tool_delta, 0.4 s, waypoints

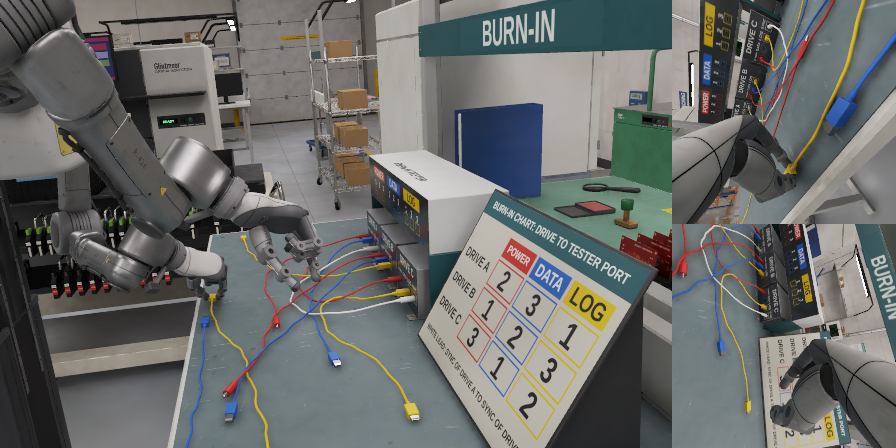R -72 316 819, 41 82 -39, 70 -1 72, 15, tips 15 29 134, 17 72 136, 7 47 80, -11 43 71. L -321 501 1228, -12 81 57, -98 0 -20, 2, tips 17 -38 134, 19 -65 137, 7 -47 70, -11 -45 61. Base. Camera 523, -2 28 96, 100 7 0

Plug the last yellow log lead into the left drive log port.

R500500500500500500499t500500501i500500500m500500500r500500500 L478494436515500512498t502487496i500517494m500499497r500499499 B500500500
